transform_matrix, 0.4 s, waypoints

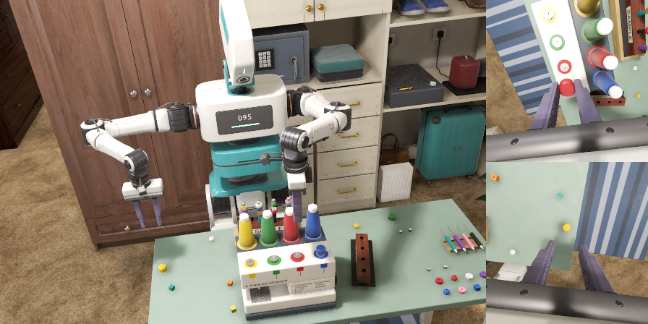R 342 -376 232, 0 -1 -100, 0 -100 1, 45. L 574 99 369, -1 1 -100, -99 14 1, 28. Base. Camera 1663 -105 1270, -84 5 -54, 11 99 -9
right matrix: 1.000 -0.005 0.004 0.342 -0.005 -1.000 -0.006 -0.376 0.004 0.006 -1.000 0.232; gripper: 0.045
left matrix: -0.142 -0.990 -0.006 0.574 -0.990 0.142 0.005 0.099 -0.004 0.007 -1.000 0.369; gripper: 0.028
base: 0.000 0.000 0.000

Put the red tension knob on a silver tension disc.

right matrix: 1.000 -0.003 0.006 0.342 -0.003 -1.000 -0.003 -0.376 0.006 0.003 -1.000 0.232
left matrix: 0.205 -0.979 0.004 0.579 -0.979 -0.205 -0.001 0.094 0.002 -0.004 -1.000 0.274; gripper: 0.020
